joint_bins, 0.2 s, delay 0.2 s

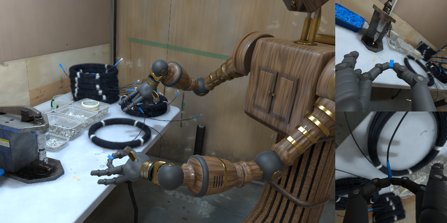R joints 9 50 119 32 -107 1, 500 -481 877, 29 -32 -90, 94 27 20, 0, tips 0 -10 129, 23 94 137, 0 6 130, -23 94 136. L joints 33 -11 64 65 -60 42, 738 -65 873, 46 -87 -17, -75 -48 46, 2, tips 0 11 143, 23 -79 145, 0 -8 146, -23 -79 145. Torso joints 663. Camera 964 752 1381, -42 -83 -36, -90 42 7

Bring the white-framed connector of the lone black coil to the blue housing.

129 126 135 135 127 171 0 128 129 128 128 127 130 128 128 128 128 126 130 127 130 129 130 127 109 0 128 128 128 128 128 128 128 128 128 128 128 128 128
